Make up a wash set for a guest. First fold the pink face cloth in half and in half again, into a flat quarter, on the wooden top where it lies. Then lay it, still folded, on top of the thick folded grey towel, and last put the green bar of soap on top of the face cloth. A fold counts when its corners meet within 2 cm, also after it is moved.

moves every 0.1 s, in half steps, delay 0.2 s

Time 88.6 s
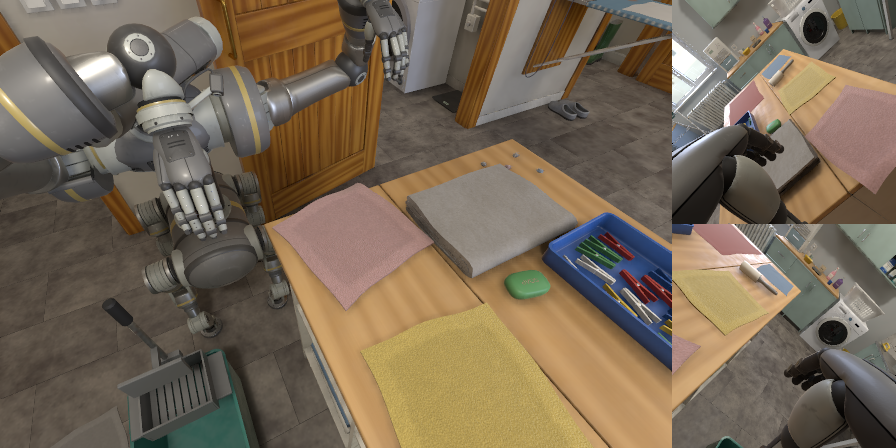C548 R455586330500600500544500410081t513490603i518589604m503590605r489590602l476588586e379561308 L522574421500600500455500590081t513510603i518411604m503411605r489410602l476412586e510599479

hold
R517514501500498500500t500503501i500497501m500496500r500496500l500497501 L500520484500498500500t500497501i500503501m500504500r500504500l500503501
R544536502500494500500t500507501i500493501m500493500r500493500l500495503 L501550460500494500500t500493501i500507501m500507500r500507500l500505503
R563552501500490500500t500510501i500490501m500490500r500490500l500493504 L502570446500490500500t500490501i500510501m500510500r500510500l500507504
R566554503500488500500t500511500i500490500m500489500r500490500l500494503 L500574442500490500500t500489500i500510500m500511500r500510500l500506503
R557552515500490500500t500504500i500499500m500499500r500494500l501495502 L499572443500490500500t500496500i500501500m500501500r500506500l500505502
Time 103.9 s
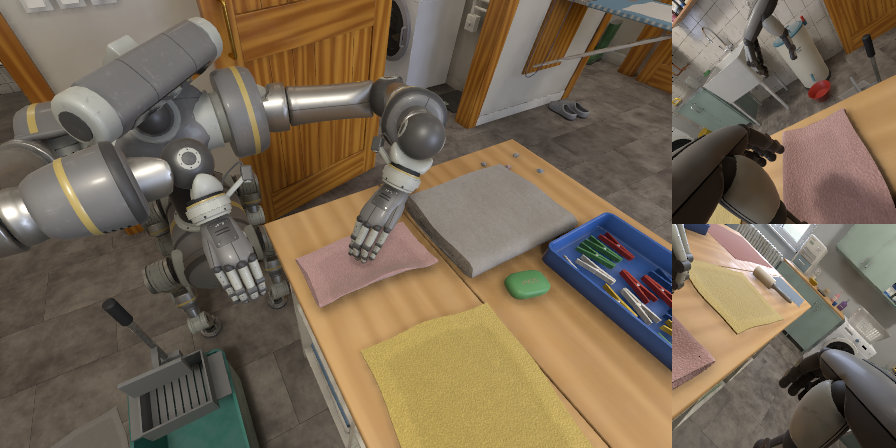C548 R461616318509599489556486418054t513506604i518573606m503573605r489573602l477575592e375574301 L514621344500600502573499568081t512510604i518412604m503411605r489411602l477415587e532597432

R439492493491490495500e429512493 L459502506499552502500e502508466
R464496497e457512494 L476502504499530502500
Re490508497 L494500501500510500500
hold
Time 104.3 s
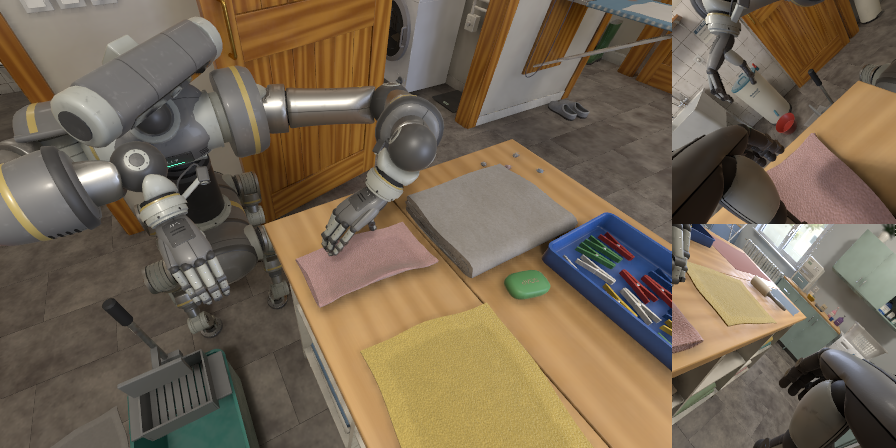C548 R450615316513598484561479423054t513506604i517573606m503573605r489573602l477575592e362576299 L506621345500600500592500539081t512510603i518412604m503411605r489411602l476413586e532598426

hold
L516524505500498500500t500499500i500501500m500501500r500501500l500501500
R500500500 L534546512500496500500
L537554514
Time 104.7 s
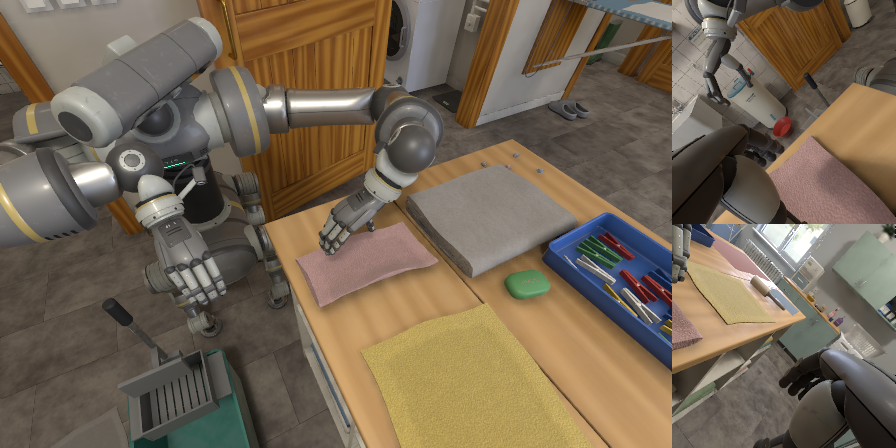C548 R450615316513598484561479423054t513506604i517573606m503573605r489573602l477575592e362577299 L507623346500600500592500538081t512509604i518412605m503412605r489411602l476413586e532599427

L527550508500498500500e498502522
L513546506500498500500e499496514
L506538502e499496507
L501522498
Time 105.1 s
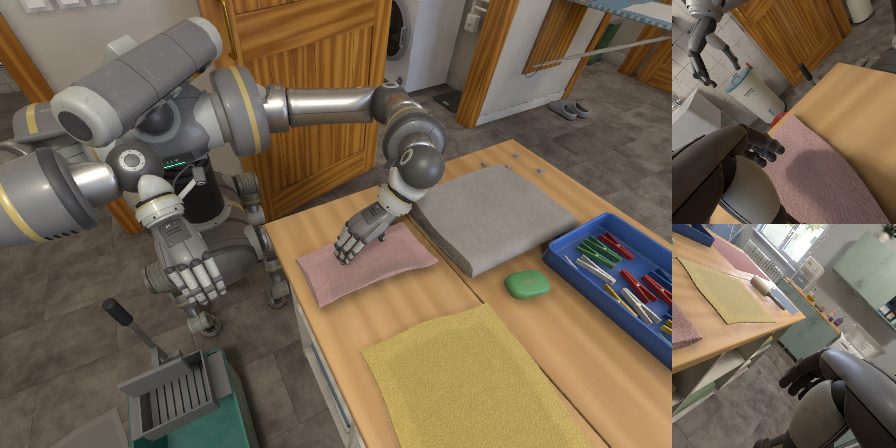C548 R450615316513598484561479423054t513506604i517573606m503573605r489573602l477575592e362577299 L513634348500600500592500540081t512509604i518413605m503412605r489412602l476414586e532599431

L500506500
L500500500
hold
hold
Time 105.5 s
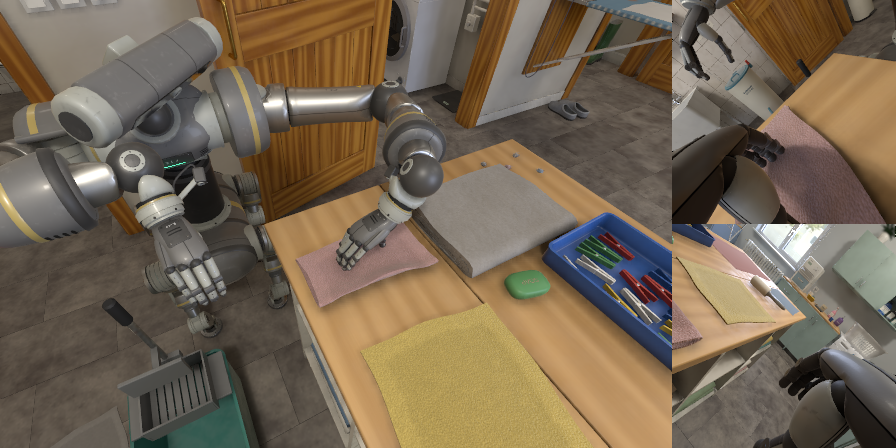C548 R450615316513598484561479423054t513506604i517573606m503573605r489573602l477575592e362577299 L513637348500600500592500540081t512509604i518413605m503412605r489412602l476414586e532599431

hold
Lt500501500i500499500m500499500r500499500l500499500
L500502500t500502500i500498500m500498500r500498500l500498500
L500504500
L500506500
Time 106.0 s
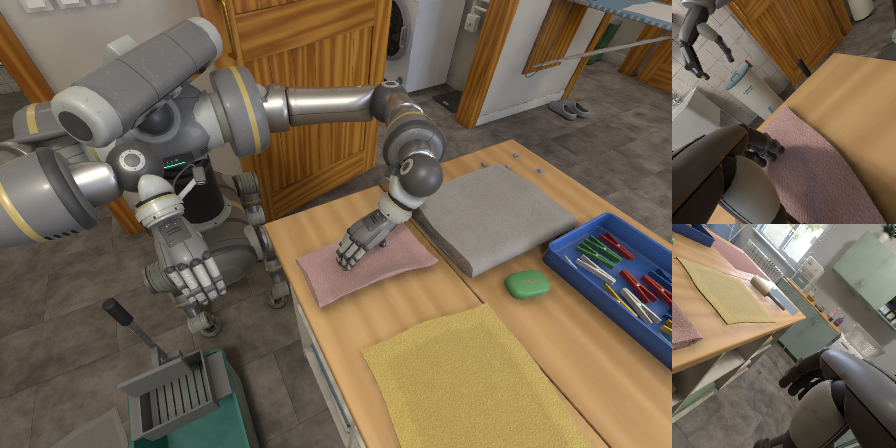C548 R450615316513598484561479423054t513506604i517573606m503573605r489573602l477575592e362577299 L513637348500600500592500540081t512510603i518411604m503411605r489411602l476412586e532599431

L499506502
hold
L500502500
hold
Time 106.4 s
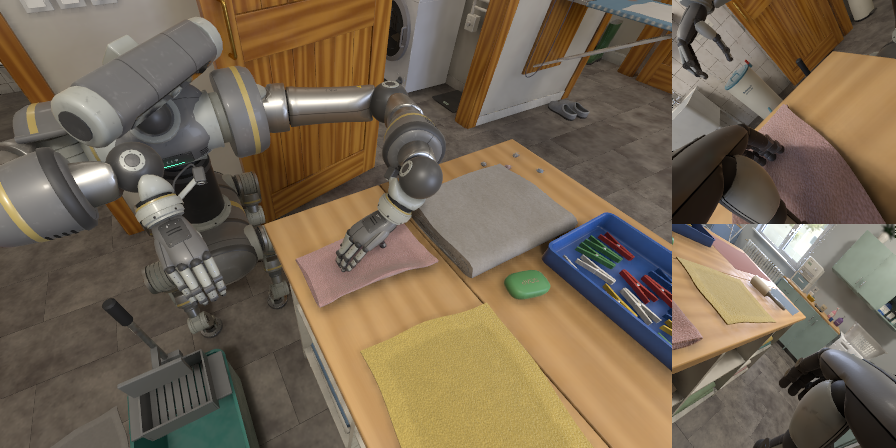C548 R450615316513598484561479423054t513506604i517573606m503573605r489573602l477575592e362577299 L513638348500600500592500540081t512511603i518411604m503411605r489410602l477414587e532600432

L500504500t500495501i500503501m500503500r500505500l500503502
Lt500493501i500505501m500505500r500506500l500504502
Li500505501r500506500l500504502
Li500503500m500505500r500506500l500503501
L500504500i500501499m500505500r500506500
Li500500499m500505500r500506500
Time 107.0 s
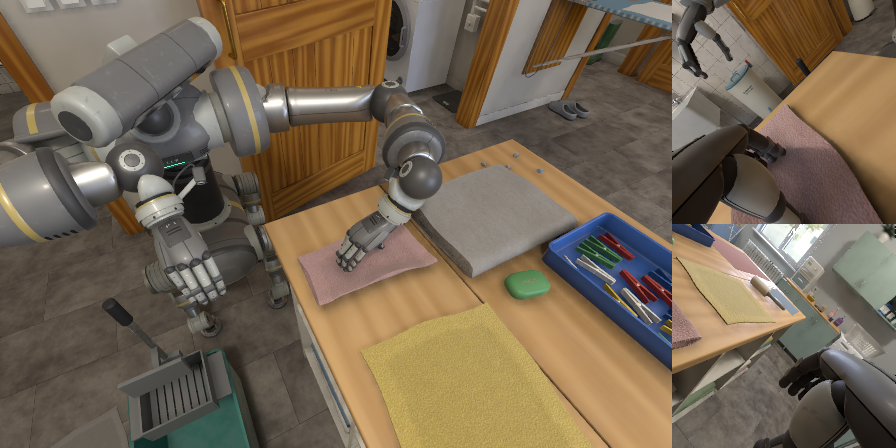C548 R450615316513598484561479423054t513506604i517573606m503573605r489573602l477575592e362577299 L513638348500600500592500540077t512506604i518417606m503414605r489416602l477418589e532600432

Lt501504499i500499499m500506500r500506500l500503502
Li500498499m500506500r500506500l500506503
Li500495499r500506500l500509502
Lt500501500i500493498m500506500r500506500l500508501
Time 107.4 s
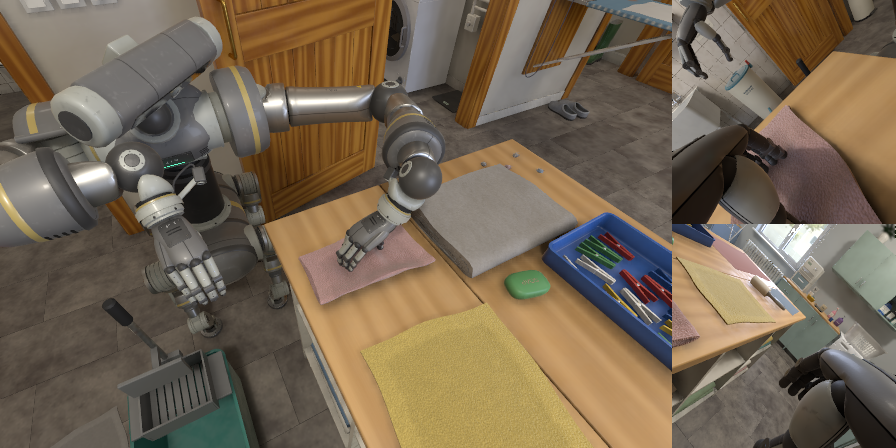C548 R450615316513598484561479423054t513506604i517573606m503573605r489573602l477575592e362577299 L513638348500600500592500540075t512507604i518419607m503419605r490424602l477421590e532600432

Lr500506500l500505500
Lm500505500r500505500l500504500
Lm500505500r500505500l500505500
Lm500505500r500505500l500505500
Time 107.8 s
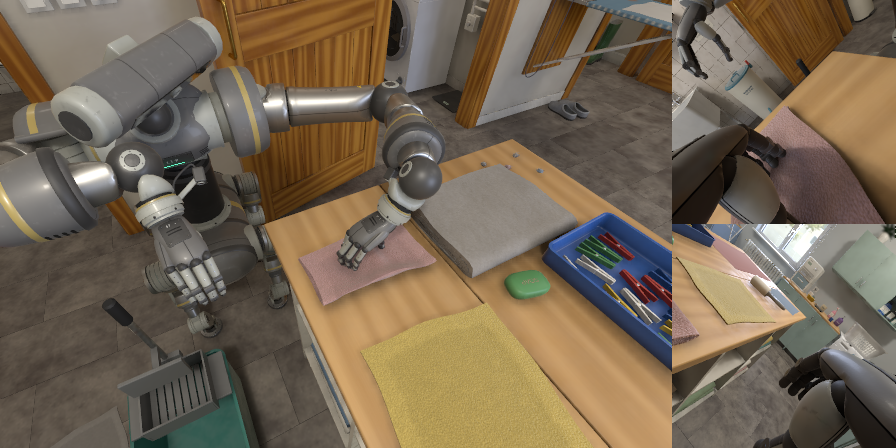C548 R450615316513598484561479423054t513506604i517573606m503573605r489573602l477575592e362577299 L513638348500600500592500540077t513508604i517416606m503423605r490432602l477430592e532600432

Lm500505500r500505500l500505500
L502504501m500505500r500504500l500505500
Lm500505500r500504500l500505500
Lm500505500r500504500l500505500
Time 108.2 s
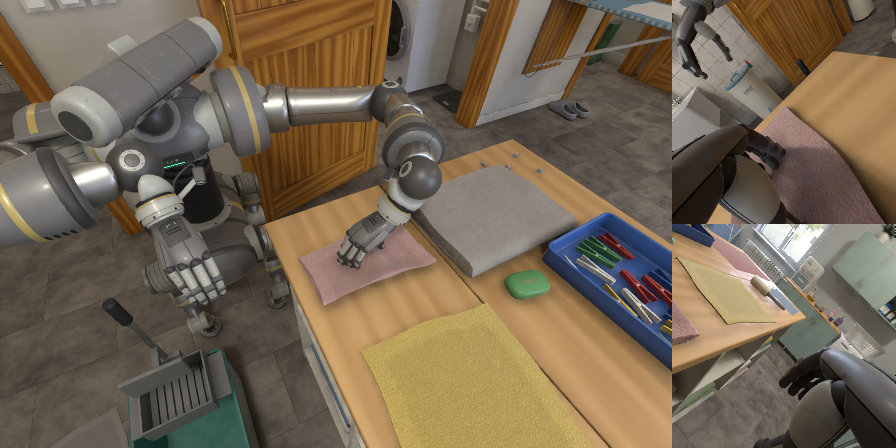C548 R450615316513598484561479423054t513506604i517573606m503573605r489573602l477575592e362577299 L513638348500600500592500540076t513508604i517415606m503425605r490438602l477437592e532600432

Lm500505500r500504500l500505500
Lm500505500r500504500l500505500
Lm500505500r500504500l500505500
Lm500505500r500504500l500505500
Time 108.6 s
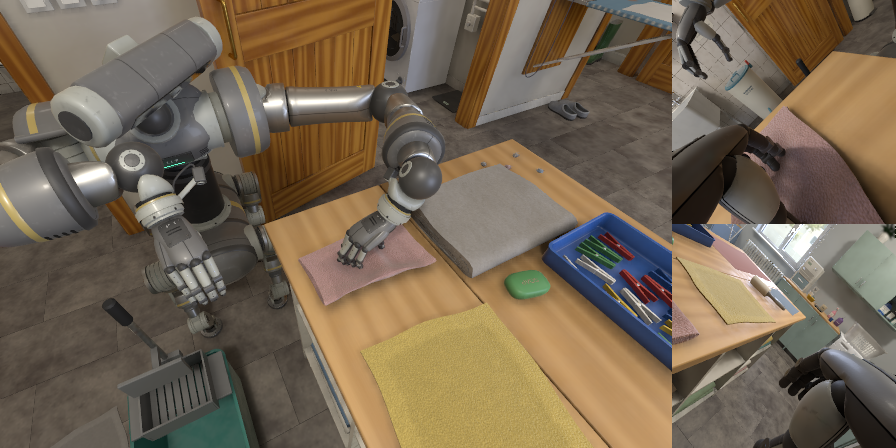C548 R450615316513598484561479423054t513506604i517573606m503573605r489573602l477575592e362577299 L513638348500600500592500540075t512508604i517415606m503427605r490442602l477443592e532600432

Lm500505500r500504500l500505500
Lm500505500r500504500l500505500
Lm500505500r500504500l500506500
Lm500505500r500504500l501506500
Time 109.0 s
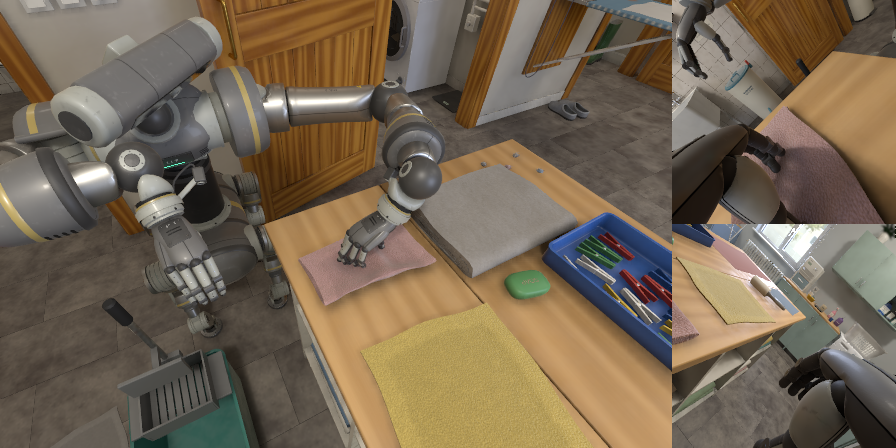C548 R450615316513598484561479423054t513506604i517573606m503573605r489573602l477575592e362577299 L513638348500600500592500540074t512508604i517415606m503429605r490447602l476449592e532600432

Lm500505500r500504500l501506500
Lm500505500r500505500l500506500
Lr500505500
Lm500506499r500505500
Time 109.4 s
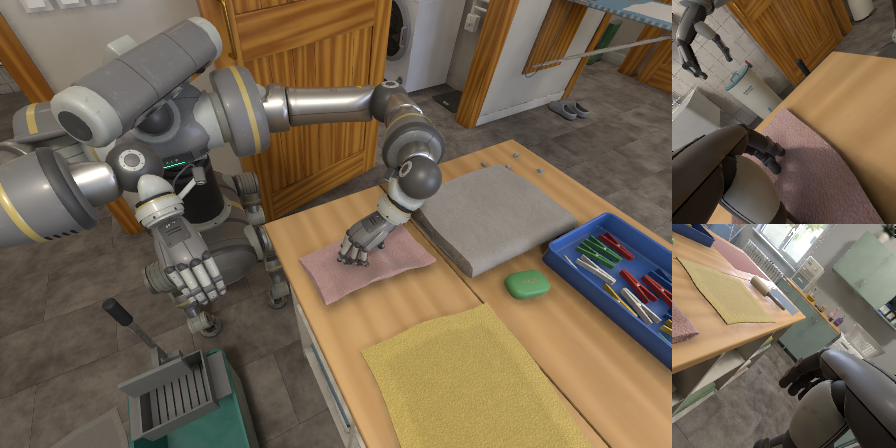C548 R450615316513598484561479423054t513506604i517573606m503573605r489573602l477575592e362577299 L513638348500600500592500540073t512508604i517415606m503431606r490452602l477457592e532600432

Lr500505500
Lr500505500
Lm500505500r500505500
Lr500503500
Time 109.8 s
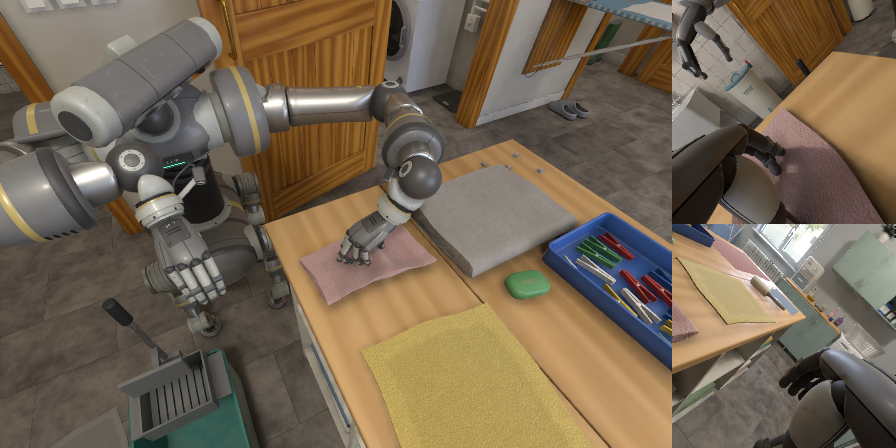C548 R450615316513598484561479423054t513506604i517573606m503573605r489573602l477575592e362577299 L513638348500600500592500540072t512509604i517415606m503433605r489458602l476460592e532600432

Lm500505500
L503506500m500506499
L503504500
Lt500497501m500501500r500498500l500499500
Lt500491502i500501500m500502499r499475501l497481502
Lt500485503i500504501m500504499r500468500l501468500
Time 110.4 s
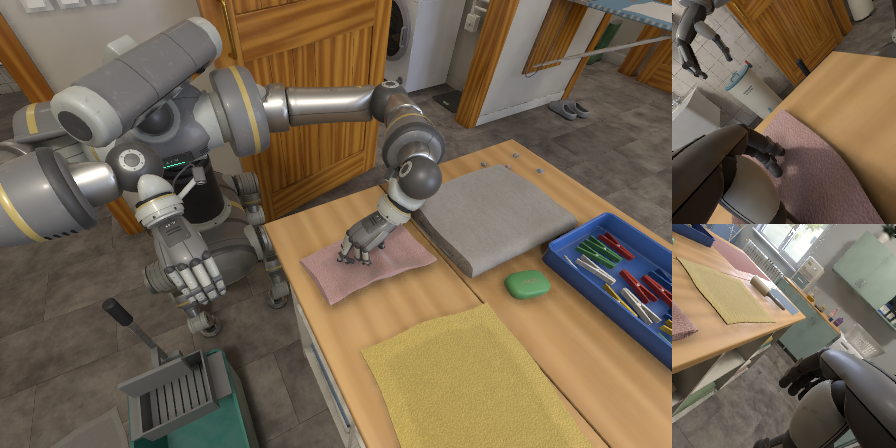C548 R450615316513598484561479423054t513506604i517573606m503573605r489573602l477575592e362577299 L513638348500600500592500540071t512509604i517415606m504436605r489462602l476460592e532600432

Lt500482503i500506502m500505499
hold
Lt501490501
hold
